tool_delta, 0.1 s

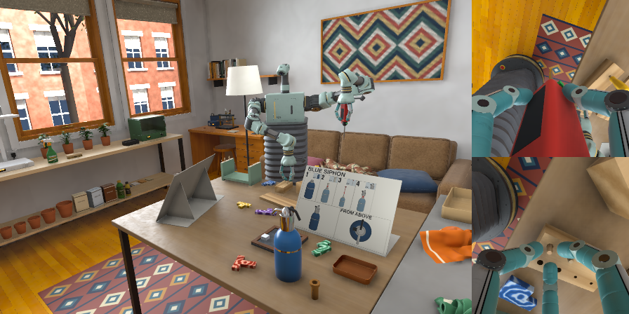R 290 641 1809, 0 100 -1, -63 0 -78, 20, tips 0 -18 147, 15 9 147, -16 9 147. L 629 287 1799, 1 100 0, 10 0 -99, 38, tips 0 24 144, 18 -21 144, -30 -3 144. Base. Camera 705, -2 26 97, 100 7 0

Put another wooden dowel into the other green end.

R500500509500500500501t500500500i500500500m500500500 L500500499500500500485t500464474i459530459m551516459 B500500500
